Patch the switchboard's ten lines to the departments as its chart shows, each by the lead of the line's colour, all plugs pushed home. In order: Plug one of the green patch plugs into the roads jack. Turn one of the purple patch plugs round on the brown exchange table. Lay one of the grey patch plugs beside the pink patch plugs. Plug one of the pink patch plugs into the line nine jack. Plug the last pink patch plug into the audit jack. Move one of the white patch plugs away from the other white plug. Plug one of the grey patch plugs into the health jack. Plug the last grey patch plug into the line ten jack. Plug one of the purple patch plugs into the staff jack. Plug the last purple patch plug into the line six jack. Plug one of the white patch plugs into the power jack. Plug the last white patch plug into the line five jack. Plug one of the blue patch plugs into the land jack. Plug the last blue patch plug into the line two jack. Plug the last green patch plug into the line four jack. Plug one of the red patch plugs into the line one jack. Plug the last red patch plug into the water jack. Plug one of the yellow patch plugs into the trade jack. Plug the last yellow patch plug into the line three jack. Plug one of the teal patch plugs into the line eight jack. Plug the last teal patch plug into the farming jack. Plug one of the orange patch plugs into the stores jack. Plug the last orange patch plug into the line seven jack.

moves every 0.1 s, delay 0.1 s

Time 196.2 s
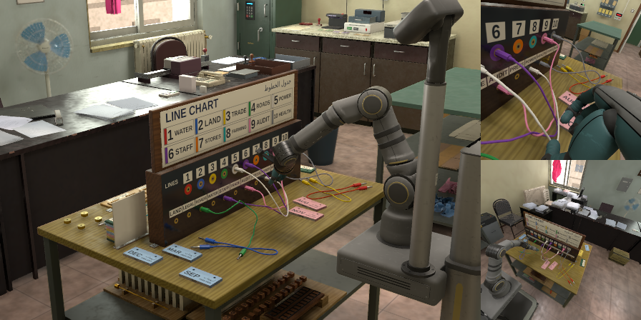C519 R522696761458586528556500583014t514521590i514558591m506536563e589614705

B521546500
R498501499 B523553500
B524555500
B524554500
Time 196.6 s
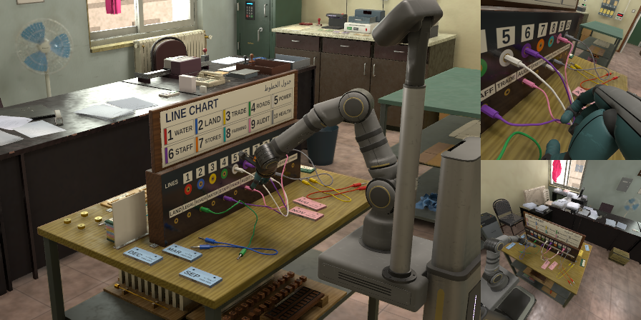C519 R503697751458586528556500583014t514521590i514558591m506536563e570614694

B522548500
B517538500
B511524500
hold
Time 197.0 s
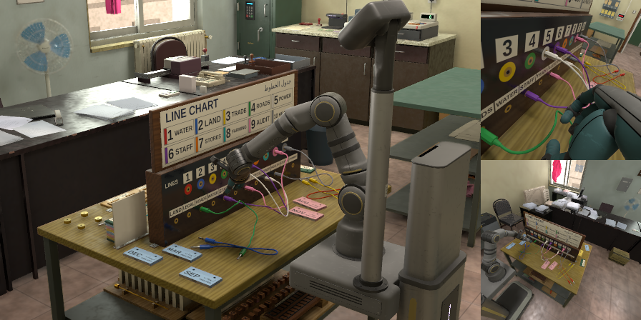C519 R485697741458586528556500583014t514521590i514558591m506536563e554614686

hold
hold
hold
hold
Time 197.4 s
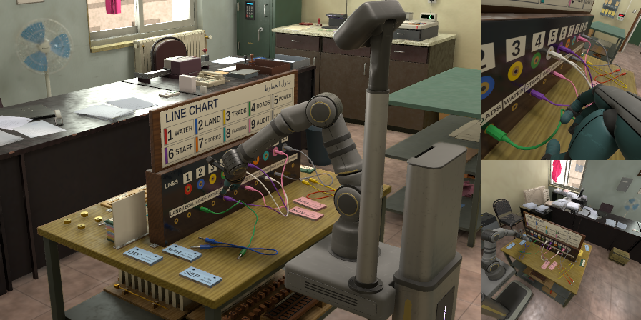C519 R485697741458586528556500583014t514521590i514558591m506536563e554614686

hold
hold
R500504498
R499509495500499500500
